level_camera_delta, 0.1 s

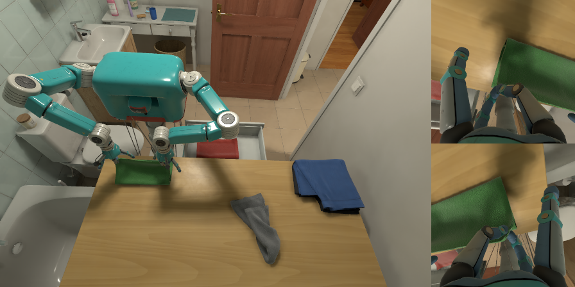R -454 940 519, 3 100 -7, -42 8 90, 1, tips 0 2 120, 84 0 118, 0 16 121, -76 0 122. L -205 940 512, -3 100 -7, -46 -8 -88, 0, tips 0 -7 117, 75 0 122, 0 -14 122, -76 0 122. Base. Camera 1881, 4 82 57, 100 -4 0

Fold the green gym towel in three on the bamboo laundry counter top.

R500504505500498500499t500521482i500500500m500469477r500500500 L500504505500504500500t500484485i500500500m500532474r500500500
